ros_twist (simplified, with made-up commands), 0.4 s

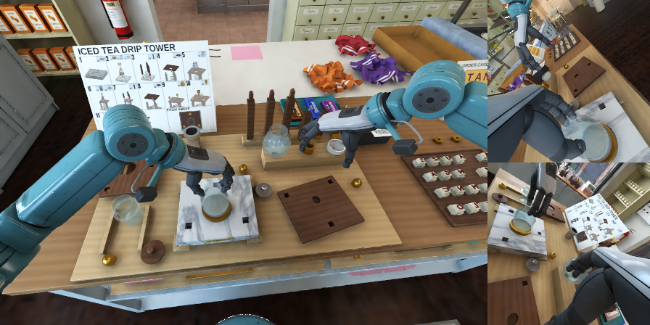R 471 -228 942, 0 0 -100, 64 77 -1, 88, tips 15 -4 124, 24 99 125, 6 99 125. L 429 38 897, 0 0 -100, -27 96 0, 33, tips 15 -22 124, 24 -71 125, 6 -70 125. Base. Camera 159 -7 1319, 63 -6 -78, -10 -100 0

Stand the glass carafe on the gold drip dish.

right_twist: {linear: {x: 0.000, y: 0.000, z: 0.000}, angular: {x: 0.00, y: 0.00, z: 0.00}}
right_gripper: {position: 0.088}
right_thumb: {thumb_x: 0.000, thumb_y: 0.000, thumb_z: 0.000}
right_index: {index_x: 0.000, index_y: 0.000, index_z: 0.000}
right_middle: {middle_x: 0.000, middle_y: 0.000, middle_z: 0.000}
left_twist: {linear: {x: 0.000, y: -0.001, z: -0.009}, angular: {x: 0.00, y: 0.00, z: 0.00}}
left_gripper: {position: 0.019}
left_thumb: {thumb_x: 0.000, thumb_y: 0.000, thumb_z: 0.000}
left_index: {index_x: 0.000, index_y: 0.000, index_z: 0.000}
left_middle: {middle_x: 0.000, middle_y: 0.000, middle_z: 0.000}
cmd_vel: {linear: {x: 0.000, y: 0.000}, angular: {z: 0.000}}
